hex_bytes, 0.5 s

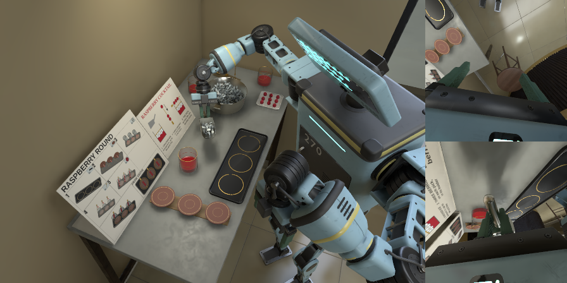R -21 990 1046, 8 82 -57, 99 0 14, 15. L 154 722 390, 0 100 0, 43 0 -90, 110. Base. Camera 1970, 1 74 68, 100 -1 0

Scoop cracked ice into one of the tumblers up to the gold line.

7943E98307FA93B80AFFF800800800800800800000800800800
